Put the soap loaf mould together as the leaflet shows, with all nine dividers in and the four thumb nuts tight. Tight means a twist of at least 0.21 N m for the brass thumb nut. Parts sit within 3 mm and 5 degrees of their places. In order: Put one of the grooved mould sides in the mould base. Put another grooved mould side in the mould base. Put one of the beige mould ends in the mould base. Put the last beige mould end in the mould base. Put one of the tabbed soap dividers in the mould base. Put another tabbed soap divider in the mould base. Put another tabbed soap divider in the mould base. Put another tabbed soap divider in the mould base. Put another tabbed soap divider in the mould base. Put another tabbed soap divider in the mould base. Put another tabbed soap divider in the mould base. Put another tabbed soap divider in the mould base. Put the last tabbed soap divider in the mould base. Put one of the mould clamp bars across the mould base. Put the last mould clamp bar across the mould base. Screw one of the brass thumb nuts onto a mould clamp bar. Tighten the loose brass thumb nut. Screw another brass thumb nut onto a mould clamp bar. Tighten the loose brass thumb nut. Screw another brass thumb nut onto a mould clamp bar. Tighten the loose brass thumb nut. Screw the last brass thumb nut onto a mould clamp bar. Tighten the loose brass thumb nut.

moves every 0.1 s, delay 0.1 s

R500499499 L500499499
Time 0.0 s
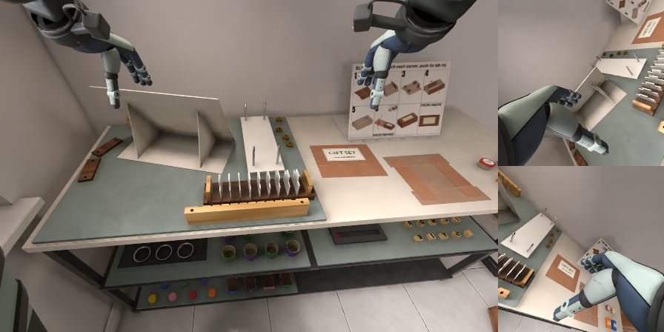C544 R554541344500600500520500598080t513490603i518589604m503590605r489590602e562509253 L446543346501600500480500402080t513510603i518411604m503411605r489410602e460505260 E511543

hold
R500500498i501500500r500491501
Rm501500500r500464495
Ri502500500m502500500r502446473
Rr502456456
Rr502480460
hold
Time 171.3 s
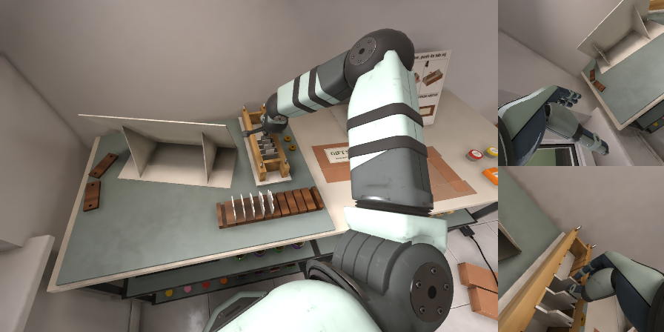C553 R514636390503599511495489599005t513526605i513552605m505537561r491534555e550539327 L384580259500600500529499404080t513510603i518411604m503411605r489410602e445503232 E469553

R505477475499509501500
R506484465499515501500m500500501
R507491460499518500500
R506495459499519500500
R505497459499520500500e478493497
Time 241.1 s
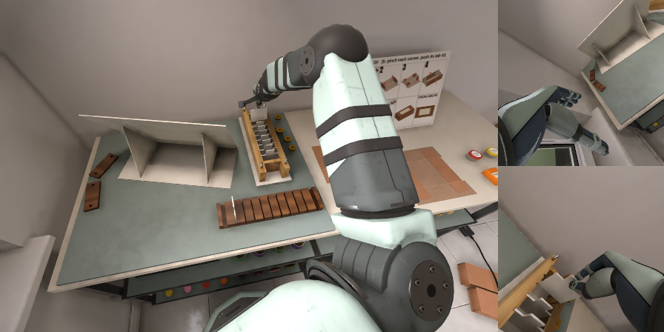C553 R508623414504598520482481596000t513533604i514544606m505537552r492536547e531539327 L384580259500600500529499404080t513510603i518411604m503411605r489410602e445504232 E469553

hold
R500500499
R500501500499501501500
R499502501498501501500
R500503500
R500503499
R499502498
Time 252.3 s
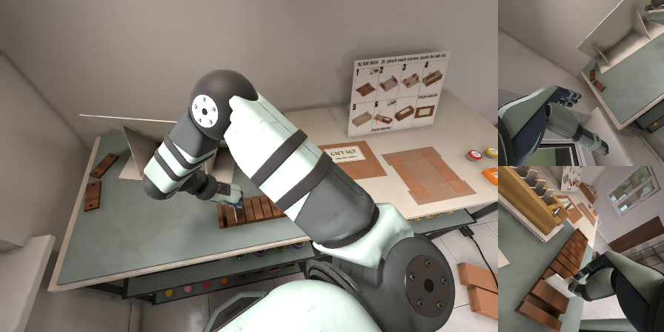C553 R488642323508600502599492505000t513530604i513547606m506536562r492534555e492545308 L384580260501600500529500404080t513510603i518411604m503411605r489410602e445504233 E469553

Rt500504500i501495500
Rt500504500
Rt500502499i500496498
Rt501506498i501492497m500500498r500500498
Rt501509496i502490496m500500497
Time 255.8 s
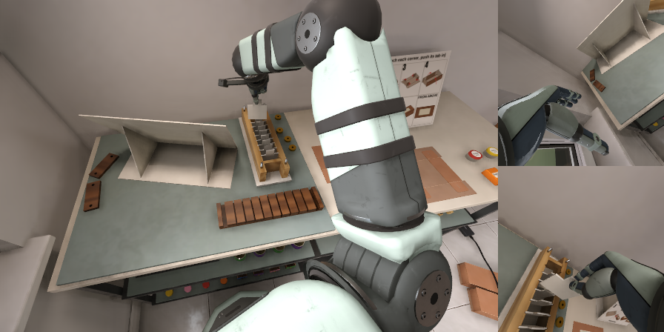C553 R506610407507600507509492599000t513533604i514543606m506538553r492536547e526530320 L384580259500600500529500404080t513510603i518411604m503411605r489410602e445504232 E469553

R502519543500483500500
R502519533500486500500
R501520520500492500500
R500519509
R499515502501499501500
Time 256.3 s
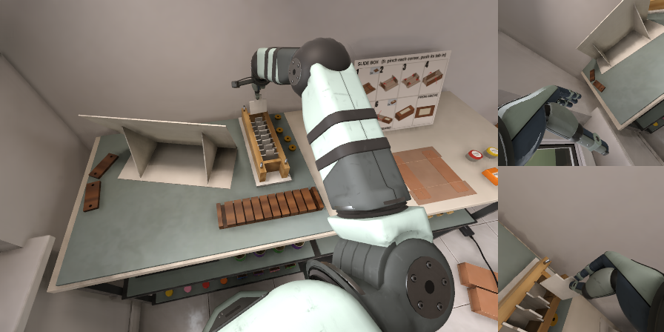C553 R507620420506600507493493600000t513533604i514543606m506538553r492536547e527546329 L384580259500600500529499404080t513510603i518411604m503411605r489410602e445503232 E469553

R499509499
R500504498
hold
hold
hold
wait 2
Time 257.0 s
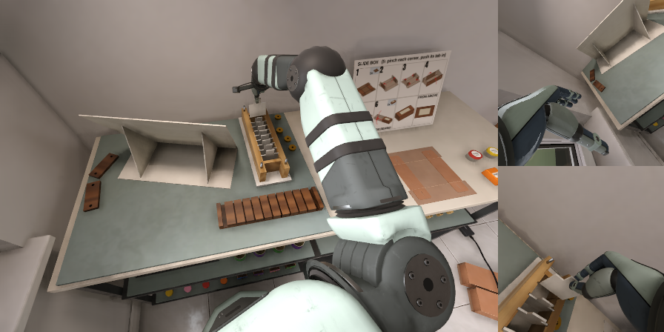C553 R507622421506600508493492599000t513533604i514543606m506538553r492536547e527548329 L384580259500600500529499404080t513510603i518411604m503411605r489410602e445504232 E469553

hold
hold
hold
R499498498
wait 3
R500500498502500500500
R500502498503500500500
R500502498503500501500
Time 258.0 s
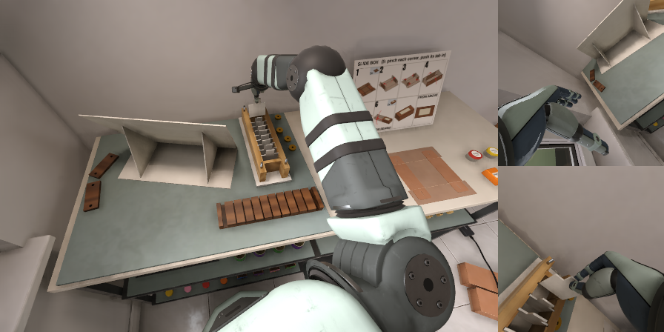C553 R506623420506599510493491599000t513533604i514543606m506538553r492536547e527547329 L384580259500600500529499404080t513510603i518411604m503411605r489410602e445504232 E469553

R500502498
hold
hold
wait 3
R501500499
R501501499501499499500
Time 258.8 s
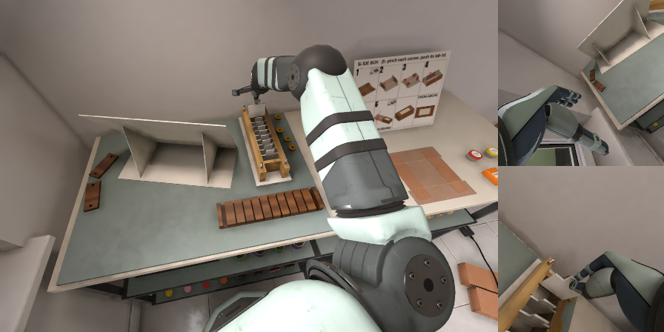C553 R506624421505599512493489599000t513533604i514543606m506538553r492536547e527547329 L384580259500600500529500404080t513510603i518411604m503411605r489410602e445504232 E469553

R501502498
R501502498
R500502498
R499502498
R499502499
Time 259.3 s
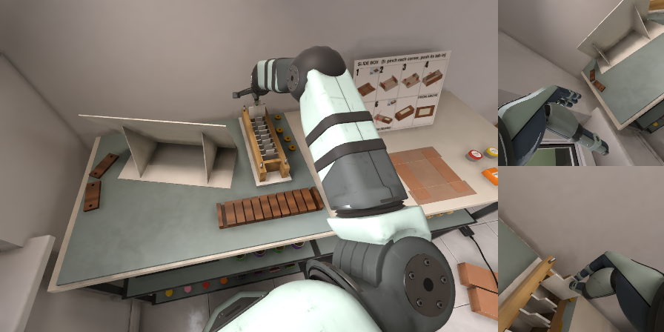C553 R506625420506599512492488599000t513533604i514543606m506538553r492536547e527548329 L384580259500600500529500404080t513510603i518411604m503411605r489410602e445504232 E469553

R500502499
R500502499
R500502498
R501502498
hold
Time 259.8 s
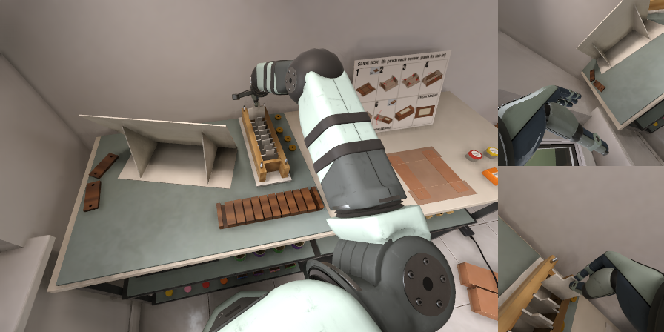C553 R506627420506599512492488599000t513533604i514543606m506538553r492536547e527549330 L384580259500600500529499404080t513510603i518411604m503411605r489410602e445504232 E469553

hold
R500499499
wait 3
R501506499500500501500
R502514499500500502500
R503519500499500503500
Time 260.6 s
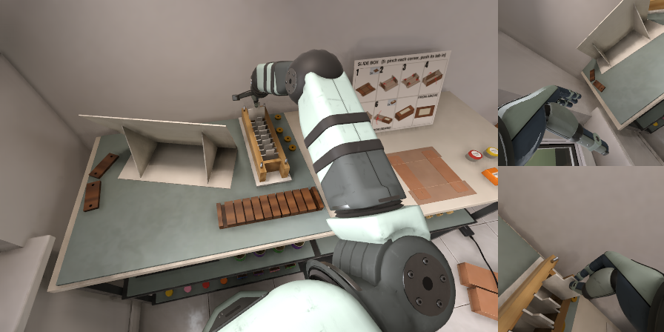C553 R506629421505599512492488599000t513533604i514543606m506538553r492536547e527551331 L384580259500600500529500404080t513510603i518411604m503411605r489410602e445504232 E469553

R503519500499500503500
R503519499499500503500
R503517499500500503500
R502512499
R501506498
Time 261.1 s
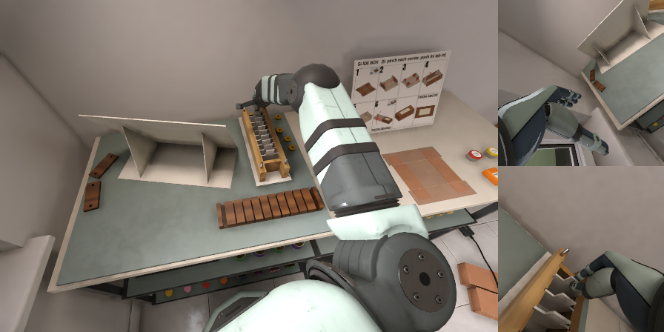C553 R507640421500599511492489599000t513533604i514543606m506538553r492536547e529557333 L384580259500600500529499404080t513510603i518411604m503411605r489410602e445503232 E469553

hold
R500500498
hold
R500500499
Rt502510497i501492497
hold
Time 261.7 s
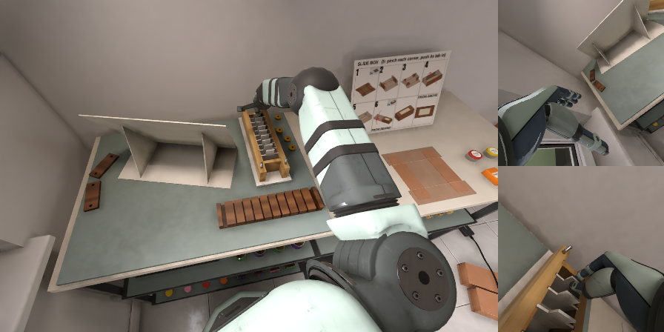C553 R507640421500599511492489599000t513533604i514544606m506538553r492536547e529558333 L384580259500600500529500404080t513510603i518411604m503411605r489410602e445504232 E469553

hold
Lm500501500
Li498500500m500513500r500507501
Li497500500m500540488r500532497
Li496500500m501546471r501553476
Li497500500m502536460r502547460
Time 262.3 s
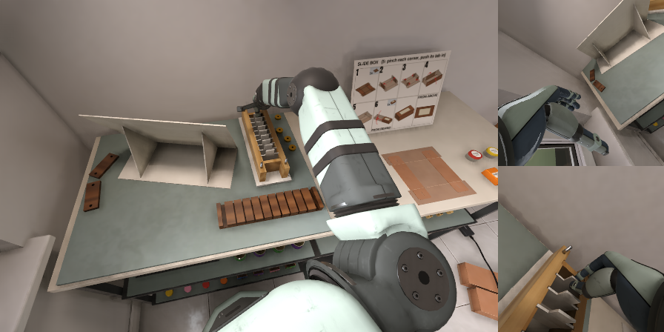C553 R507640421500599511492489599000t513533604i514544606m506538553r492536547e529558333 L384580259500600500529500404065t513510603i514411604m504454586r491454590e445504232 E469553

Lm502516469r501524458
Li499500500r501505475
Lm500501495r501499491
Lr500499497
Rt501504499i501495499 Lm500500499
Rt501500500i500499500 Lr500500499
Rt500499500i500501500
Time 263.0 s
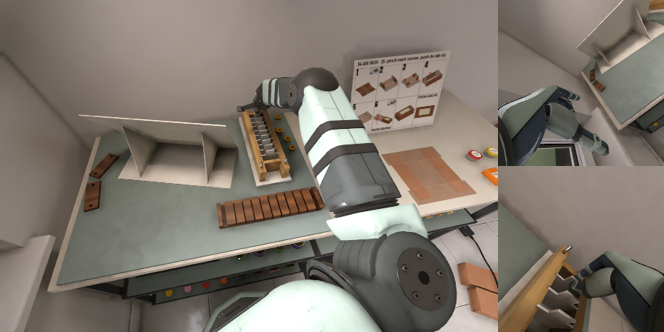C553 R507640421500599511492489599000t513533604i514545606m506538553r492536547e529558333 L384580259500600500529500404061t513511603i513411604m505463563r491466556e445504232 E469553

hold
Rt500499500i500501500
Ri499503500
Rt500496499i498510500
Rt500494500i498513499m500499504r500499504
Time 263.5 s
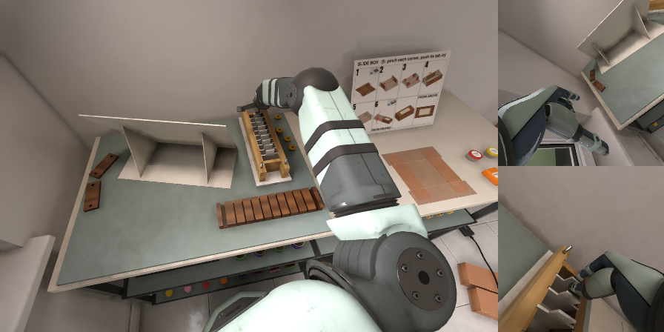C553 R507640421500599511492489599000t512530605i513546606m506538553r492536547e529558333 L384580259500600500529499404061t513511603i513411604m505463562r492466556e445504232 E469553

Rt500494500i499509498m500498506r500499505
Rt501498500i500503499m500499506r500500506
Rr500499505
Rt500499500i500498501m500501503r500499504
Rm500500502
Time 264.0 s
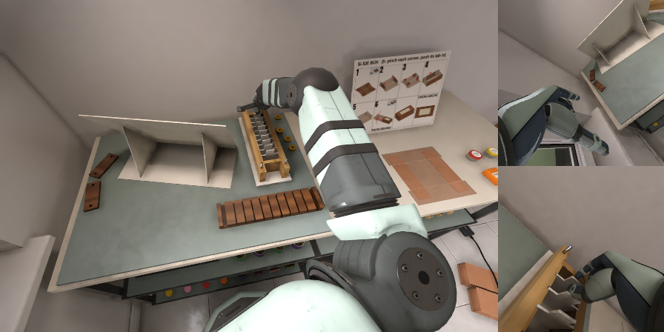C553 R507640421500599511492489599006t513527604i513553605m506537560r492534554e529558333 L384580259500600500529500404061t513511603i513411604m505463562r492466556e445504232 E469553

hold
R500493498t500498501m499500501
R500484498m499500501
R500472499
R500463499t500501500m500500501
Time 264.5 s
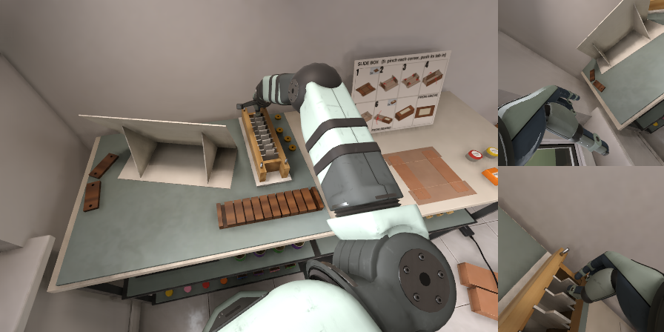C553 R507634421500599511492489599007t513525605i513552606m505537562r492534555e530553332 L384580259500600500529499404061t513511603i513411604m505463562r492466556e445503232 E469553

R500458499
R500457499
R500462499
R501471499
R501483499
